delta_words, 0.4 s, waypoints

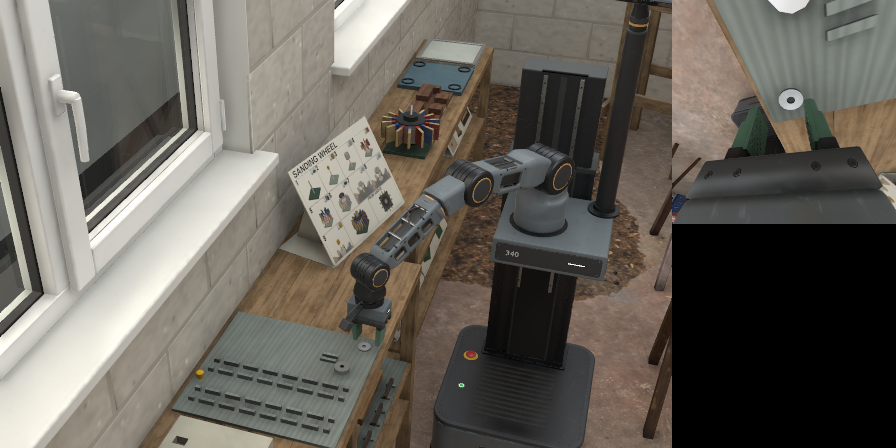R 81 1388 1717, 0 100 -1, -91 0 41, 48. Base. Camera 1437, 0 53 85, 100 0 0

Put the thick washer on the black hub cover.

R up 1 away 1 tipaway 0 B507500500
